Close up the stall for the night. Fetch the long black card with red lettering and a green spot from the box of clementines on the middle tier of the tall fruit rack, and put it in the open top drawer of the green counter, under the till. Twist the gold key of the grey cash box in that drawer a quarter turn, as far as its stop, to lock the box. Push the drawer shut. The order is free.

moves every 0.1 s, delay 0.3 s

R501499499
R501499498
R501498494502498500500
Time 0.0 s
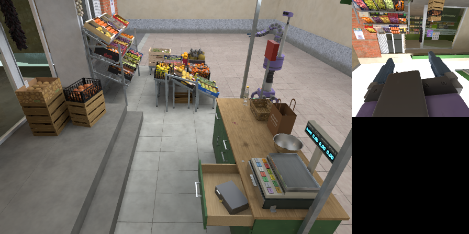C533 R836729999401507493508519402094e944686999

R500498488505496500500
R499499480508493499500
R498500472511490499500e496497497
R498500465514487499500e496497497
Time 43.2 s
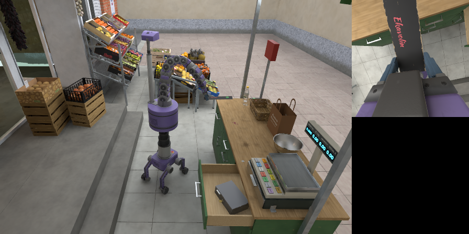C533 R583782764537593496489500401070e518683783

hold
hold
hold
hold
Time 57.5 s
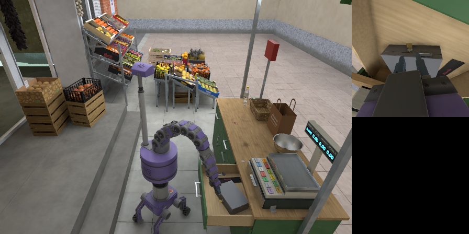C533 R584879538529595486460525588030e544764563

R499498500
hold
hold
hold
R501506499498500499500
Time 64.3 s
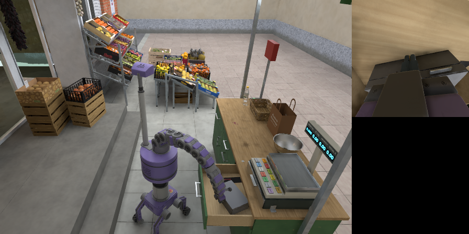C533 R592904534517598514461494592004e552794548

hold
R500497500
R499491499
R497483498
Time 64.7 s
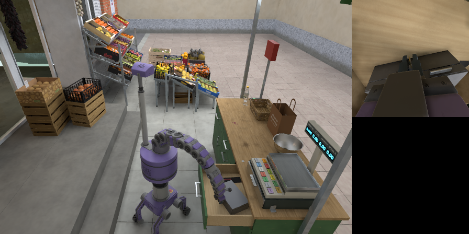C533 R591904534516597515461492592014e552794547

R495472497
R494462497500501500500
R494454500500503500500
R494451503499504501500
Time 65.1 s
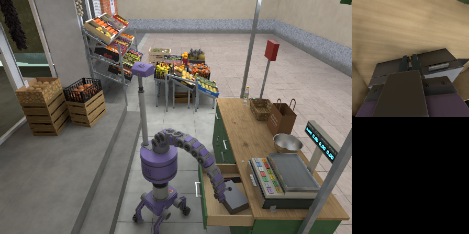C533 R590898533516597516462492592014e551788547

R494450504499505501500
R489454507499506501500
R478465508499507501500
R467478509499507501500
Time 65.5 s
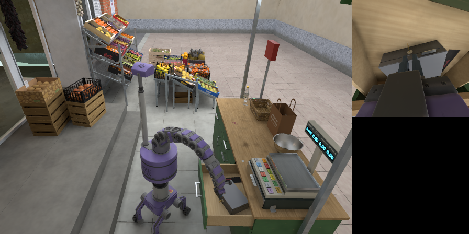C533 R588878534517598513467493594014e547770551

R457490510499507501500
R451496510499507501500e474483505
R448498511499507501500e472486504
R447498511499507501500
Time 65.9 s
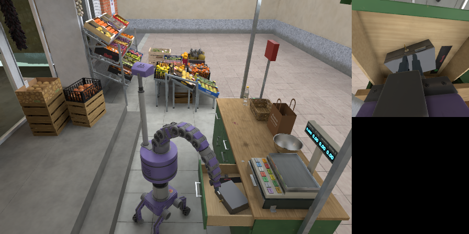C533 R576868537518598509477495597014e538757555

R448499511499507501500
R448500510498508501500
R451506510498507501500
R458513508499507501500
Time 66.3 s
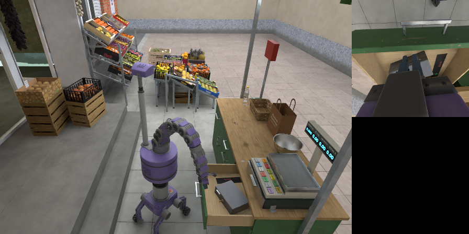C533 R554867542519598505487497599014e523750556

R467525504499506501500
R476536503499505501500
R486541501499504501500
R494540500
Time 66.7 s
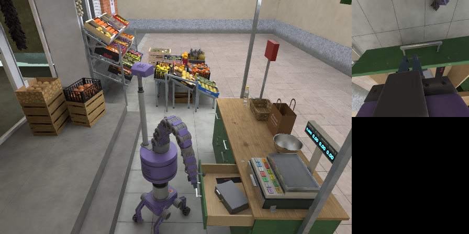C533 R536874545519598502497499600014e511753553

R499529500
R500519500499501500500
R501508501
hold
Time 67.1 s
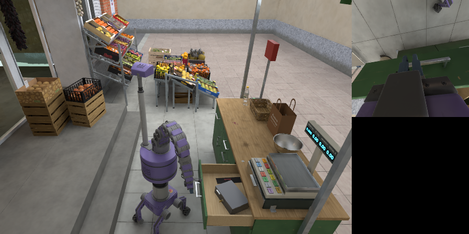C533 R533890545518598501501499600014e511769545

hold
R499498500
R500499500
R505499501
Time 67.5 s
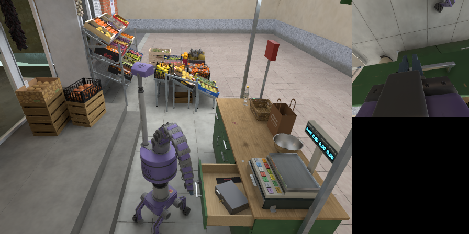C533 R533893546518598500501500600014e511771545

R512498501
R523498501500500499500
R533499501500500498500
R542500501500500497500
R548499501500499496500
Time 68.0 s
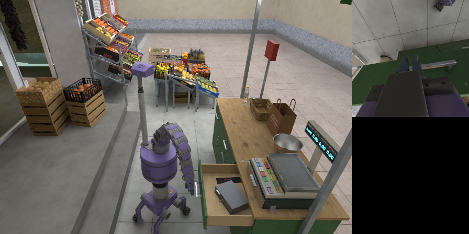C533 R537892545518598499502500600014e516771546

R550499500500500496500
R551498500500500496500
R551498500499500496500
R550498500499500495500
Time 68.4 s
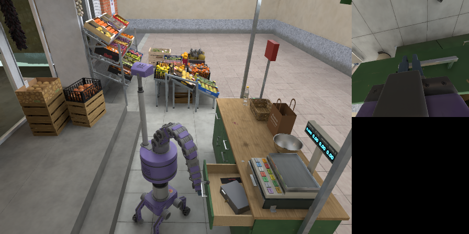C533 R555893545522598500501500600013e529773550

R550498500500500495500
R550498500500500496500
R551498500500500496500
R550498500500500496500
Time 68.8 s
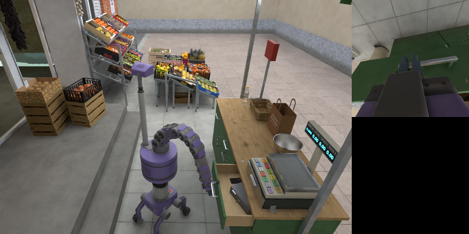C533 R577893545527596499501500600014e542776556

R548498500500500495500
R548498500499500495500
R546498500500500496500
R542498500500500497500
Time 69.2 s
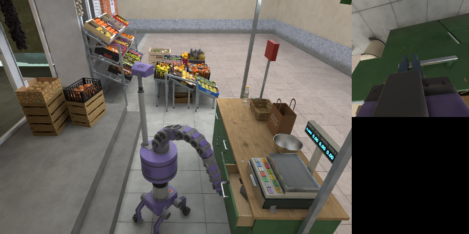C533 R599893545532595500501500600014e555781561

R532498500
R523498500500500498500
R516499499
R514498499
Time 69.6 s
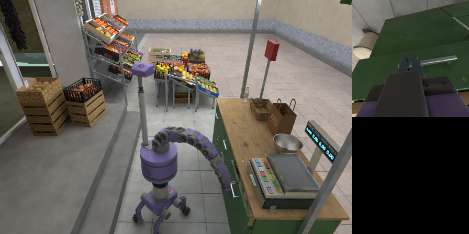C533 R618893544537593499501500600014e563787564

R511498500
R507498500
R508498500
hold
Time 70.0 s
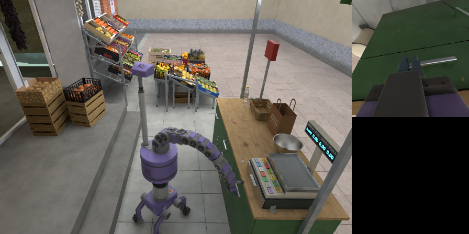C533 R625893544537593500501500600014e566791565

hold
R502497500499500498540
R495495500499500498540
R483491501500500498540
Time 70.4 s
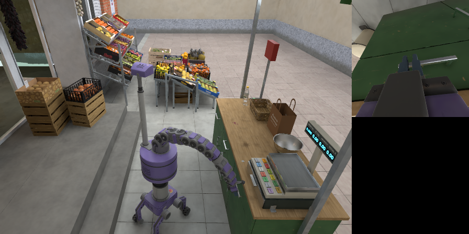C533 R625893544536593500501499600014e566791565

R470488501500500498540
R464478500500501499540
R462471501500500500540
R464464501500500500540
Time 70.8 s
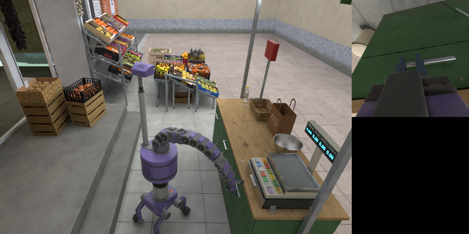C533 R622891544537593500501500600037e563785564

R465463501500500500535
R468463500
R471466500
R477476500501500502500
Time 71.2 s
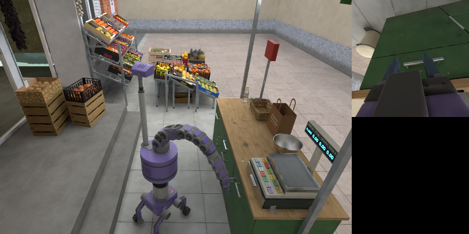C533 R607879545539592499502501600073e551768563

R485483499
R492492500
hold
hold
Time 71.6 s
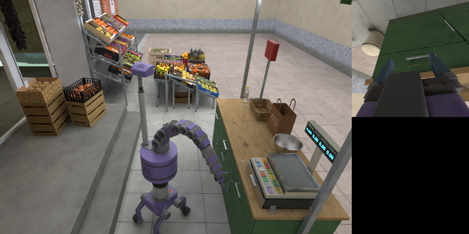C533 R596867545538592499502500600094e543757563

hold
hold
hold
hold
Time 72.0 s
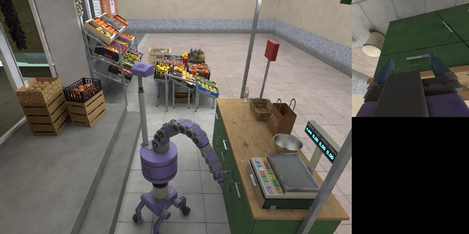C533 R595866545537593500502500600094e542757563

hold
hold
hold
hold
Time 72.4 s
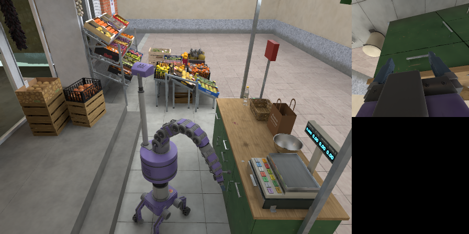C533 R595866545537593500502500600094e542757563

hold
hold
hold
hold
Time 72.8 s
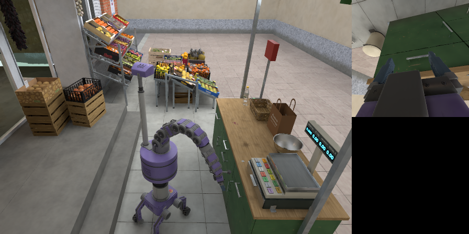C533 R595866545537593500502500600094e542757563

done
